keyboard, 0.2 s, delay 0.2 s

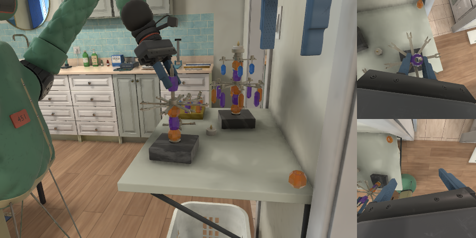R 145 20 366, 0 100 0, 9 0 -100, 110. L -22 132 703, 43 84 -33, -60 0 -80, 29. Base. Camera 345, -1 32 95, 100 4 0

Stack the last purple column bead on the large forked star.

L> f5 x4
